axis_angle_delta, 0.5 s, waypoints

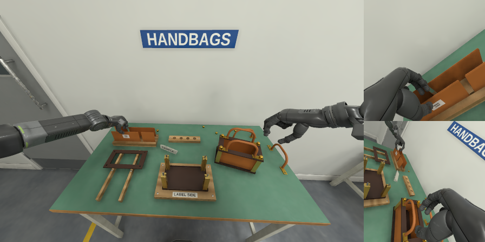R 418 -311 1102, 13 12 -98, 70 69 18, 31, tips 15 23 125, 24 70 126, 6 69 125, -10 40 66, -21 39 59. L 623 376 922, 17 0 -99, -99 0 -17, 22, tips 15 -29 124, 24 -66 125, 6 -66 125, -10 -40 66, -21 -39 60. Base. Camera 95 4 1409, 79 4 -61, 4 -100 0

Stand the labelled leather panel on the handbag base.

right position: 0.0 0.0 0.0; thumb: 0.0 0.0 0.0; index: -0.1 0.0 0.0; middle: 0.0 0.0 0.0; little: 0.0 0.0 0.0
left position: 0.0 0.1 -2.8; rotation: 0.01 0.09 -1.00 0.5; gripper: 2.2; thumb: 0.0 0.0 0.0; index: 0.0 0.0 0.0; middle: 0.0 0.0 0.0; ring: 0.0 0.0 0.0; little: 0.0 0.0 0.0
base: 0.0 0.0 0.0
